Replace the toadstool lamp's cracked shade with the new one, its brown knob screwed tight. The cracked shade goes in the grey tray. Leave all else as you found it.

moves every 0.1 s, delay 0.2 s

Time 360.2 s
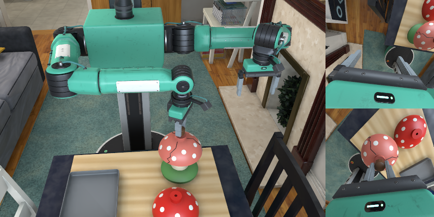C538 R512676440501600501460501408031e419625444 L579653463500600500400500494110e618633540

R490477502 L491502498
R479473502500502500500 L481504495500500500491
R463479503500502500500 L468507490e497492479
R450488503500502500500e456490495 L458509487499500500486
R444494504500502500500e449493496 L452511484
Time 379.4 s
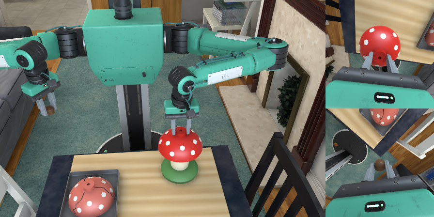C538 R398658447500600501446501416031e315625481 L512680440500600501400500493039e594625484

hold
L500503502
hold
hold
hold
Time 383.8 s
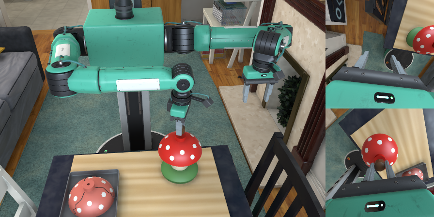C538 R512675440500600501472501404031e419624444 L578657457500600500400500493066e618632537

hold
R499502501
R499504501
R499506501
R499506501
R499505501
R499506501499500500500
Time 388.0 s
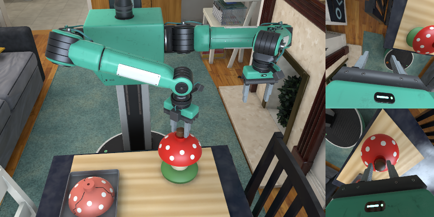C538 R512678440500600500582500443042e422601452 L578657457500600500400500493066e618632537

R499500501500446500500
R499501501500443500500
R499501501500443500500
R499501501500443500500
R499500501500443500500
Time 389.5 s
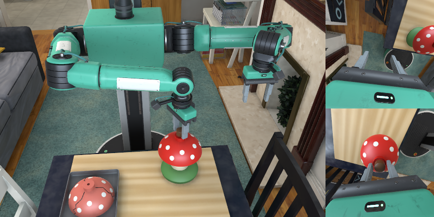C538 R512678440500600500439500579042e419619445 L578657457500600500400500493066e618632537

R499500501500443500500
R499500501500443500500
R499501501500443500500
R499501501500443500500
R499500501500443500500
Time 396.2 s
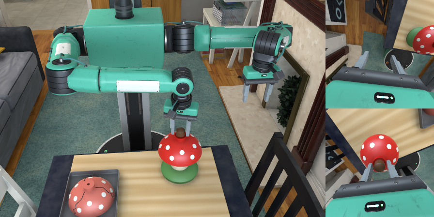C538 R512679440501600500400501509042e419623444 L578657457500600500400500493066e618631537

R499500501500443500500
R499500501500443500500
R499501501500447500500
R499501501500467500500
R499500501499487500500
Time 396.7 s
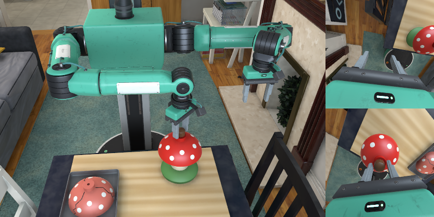C538 R512679440500600500443501418042e419626444 L578657457500600500400500493066e618631537

hold
R499500501500500500460
R499500501500501500460
R499501501500501500463
hold
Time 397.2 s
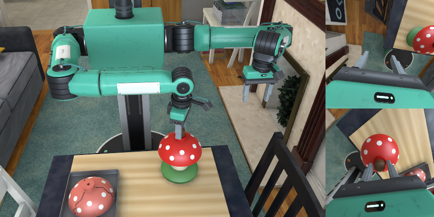C538 R512679440500600500469500405037e419627444 L578657457500600500400500493066e618631537

hold
hold
R499501501500523500500
R499501501500546500500
R499501501500556500500e501490502
R499501500500557500500
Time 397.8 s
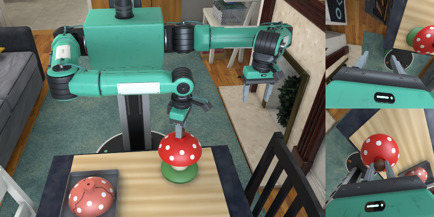C538 R512679440500600500458500409031e419627444 L578657457500600500400500493066e618631537

R498501500500557500500
R498501500499557500500
R498501500499557500500
R498501500500557500500
R498501500500557500500
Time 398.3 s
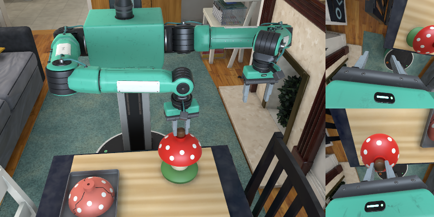C538 R512679440501600500401501490031e419623445 L578657458500600500400500493066e618632537

R498501500500557500500
R498501500500557500500
R498501500500557500500
R497501500500556500500
R497501500500557500500
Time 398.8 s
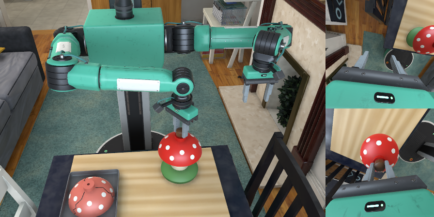C538 R512679440501600500441500581031e419619445 L578657457500600500400500493066e618632537

R497501501500557500500
R498501501500557500500e504487504
R498501501500557500500
R497500501500557500500
R497500501500557500500
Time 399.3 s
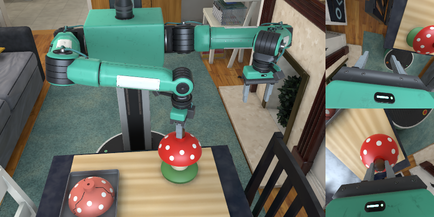C538 R512679440501600500540500592031e419614446 L578657457500600500400500493066e618632537

R498500501501557500500
R498500501500556500500
R498500501500556500500
R498500501500557500500
R498500501500554500500
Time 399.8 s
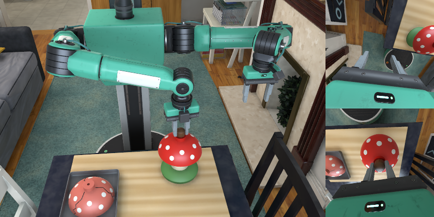C538 R512679440500600500599500512031e420608449 L578657457500600500400500493066e618632537

R498500501500536500500
R498500501500517500511
R498500501500506500500
hold
hold
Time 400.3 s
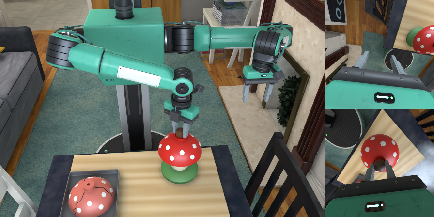C538 R512679440500600500581500441040e422603451 L578657457500600500400500493066e618632537

R499501501499496500500
R499501501500477499500
R499500501500456500500
R499500501500445500500e499511496
R500501502500443500500
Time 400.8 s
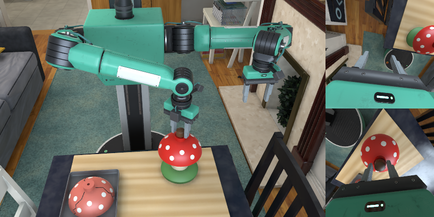C538 R512679440500600500587500451042e421604450 L578657458500600500400500493066e618632537

R499501501500443500500
R499500501500443500500
R499500501500443500500
R499501501500443499500
R499501501500443499500
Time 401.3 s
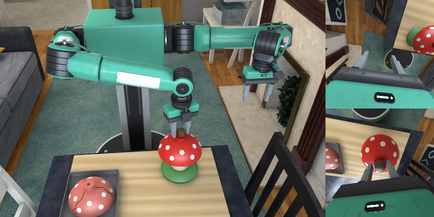C538 R512679440500600500587500549042e420611448 L578657457500600500400500493066e618632537

R499501501500443500500
R499500501500443500500
R499500501500443500500
R498500501500443500500
R499501501500443500500
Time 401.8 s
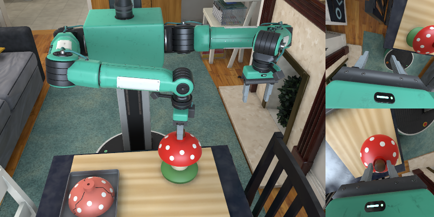C538 R512679440500600500501500600042e419617446 L578657457500600500400500493066e618632537

R499501501500443500500e501506499
R499501501500443500500
R499500501500443500500
R499501501500443500500
R499500501500443500500
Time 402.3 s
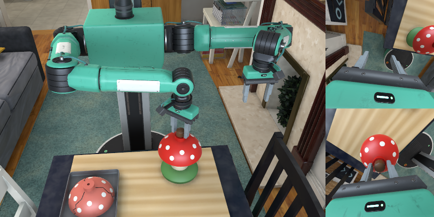C538 R512679440500600500414500551042e419621445 L578657457500600500400500493066e618631537

R499500501500443500500
R499500501500443500500
R499501501500443500500
R499501501500443500500
R499501501500447500500
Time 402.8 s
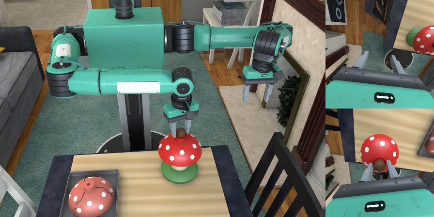C538 R512679440500600500413500450042e419625444 L578657457500600500400500493066e618631537

R499500501500466500500
hold
hold
R499500501500500500460
R499500501500500500460
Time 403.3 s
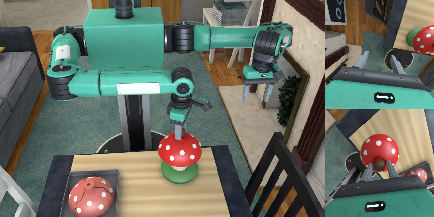C538 R512679440500600500467500405042e419627444 L578657457500600500400500493066e618631537

R499501501500500500461
hold
hold
hold
R499501501500523500500
R499501501500547500500
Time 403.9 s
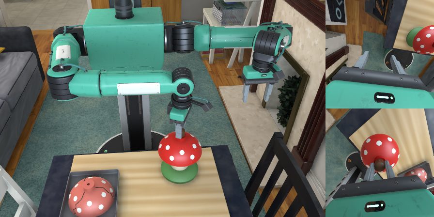C538 R512679440500600500467500405031e419627444 L578657457500600500400500493066e618631537

R499501501499556500500
R499501501499556500500e502490502
R498501500500557500500
R498501500500557500500
R498501500499557500500
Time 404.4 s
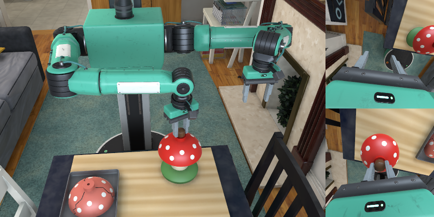C538 R512679440500600500408501462031e419625444 L578657457500600500400500493066e618632537

R498501500499557500500
R498501500500556500500
R498501500500557500500
R498501500500556500500
R498501500500557500500
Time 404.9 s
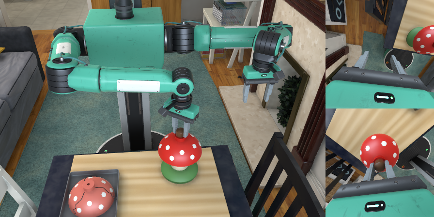C538 R512679440501600500420500560031e419621445 L578657458500600500400500493066e618632537

R498501500500557500500
R498501501500557500500e503488503
R497501501500557500500
R497501501500557500500
R497501501500557501500
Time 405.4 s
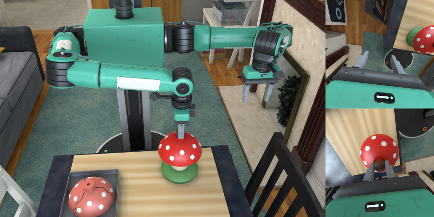C538 R512679440501600500511500599031e419617446 L578657457500600500400500493066e618632537

R498501501500556501500
R498500501500556500500
R498500501500557500500
R498500501500557500500e504485506
R498500501500557500500
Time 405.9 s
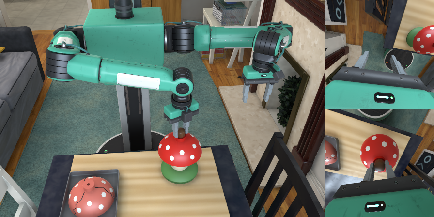C538 R512679440501600500591499540031e420612447 L578657457500600500400500493066e618631537

R498500501500556500500
R498500501500553500500
R498500501500537500500
R498500501500518500511
R498500501500506500500
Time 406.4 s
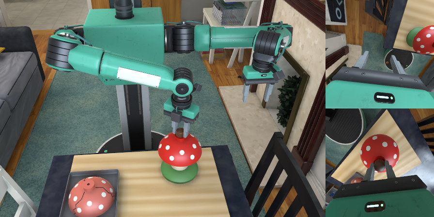C538 R512679440500600500584500446031e421605450 L578657457500600500400500493066e618632537

hold
hold
R499501501500496500500
R500501501500477500500
R499500501500456500500
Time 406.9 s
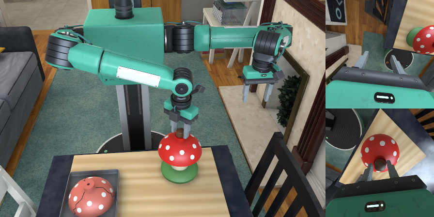C538 R512679440500600500579500438042e421603450 L578657457500600500400500493066e618632537

R499500501500445500500
R499501501500443500500
R499501501500443499500
R499501501500443500500
R499500501500443500500
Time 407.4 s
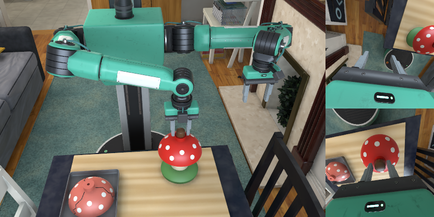C538 R512679440500600500598500518042e420609448 L578657457500600500400500493066e618632537

R499500501500443500500
R499500501500443499500
R499501502500443499500
R499501501500443500500
R499501501500444500500e502504500
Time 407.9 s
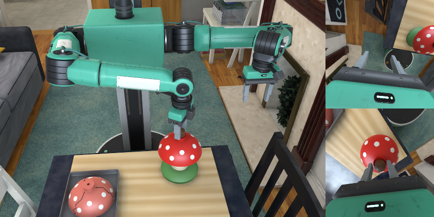C538 R512679440501600500533499594042e419616446 L578657457500600500400500493066e618632537

R499500501500443500500
R499500501499443500500
R499501501500443500500
R499501501500443500500
R499500501500443500500
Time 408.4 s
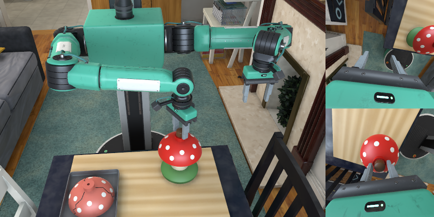C538 R512679440500600500435500576042e419619445 L578657457500600500400500493066e618632537

R499500501500443500500
R499500501500443500500
R498501501500443500500
R499501501500443500500
R499500501500443500500
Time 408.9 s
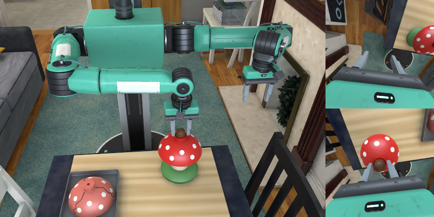C538 R512679440500600500402500482042e419624444 L578657457500600500400500493066e618632537

R499500501500443500500
R499501501500447500500
R499501501500467500500
R499500501500487500500
R499500501
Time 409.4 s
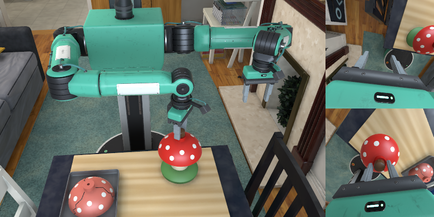C538 R512679440501600500461500408042e418627444 L578657457500600500400500493066e618632537

R499500501500500500460
R499500501500500500460
R499501501499500500469
hold
hold
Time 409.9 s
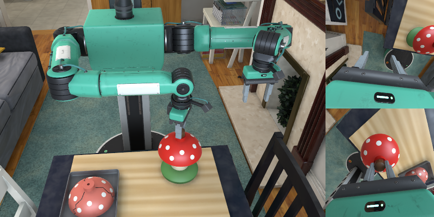C538 R512679440500600500466501406031e419627444 L578657457500600500400500493066e618632537

hold
R499501501500523500500
R499501501500545500500
R499501501500554500500
R499501500500554500500
R499501500500555500500
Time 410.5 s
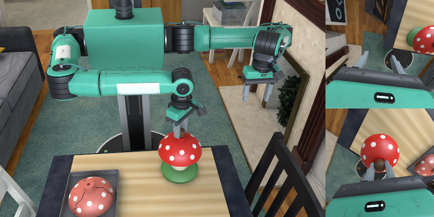C538 R512679440501600500431501428031e419627444 L578657457500600500400500493066e618632537

R498501500500555500500e502489502
R498501500500555500500
R498501500500554500500
R498501500500554500500
R498501500500555500500
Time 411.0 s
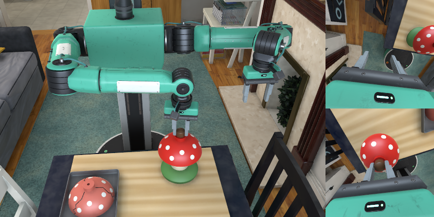C538 R512679440501600500402501520031e419623445 L578657458500600500400500493066e618632537

R498501500500555500500
R498501500500555501500
R498501500500555501500
R497501501500555500500
R497501501500554500500
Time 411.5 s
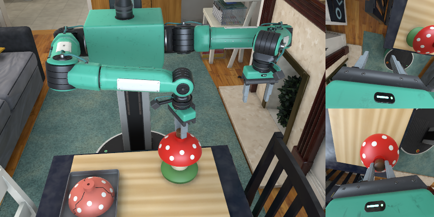C538 R512679440501600500464500593031e419619445 L578657457500600500400500493066e618632537

R497501501500554500500
R498501501500555500500
R498501501500555500500
R497501501501554500500
R498501501501555500500
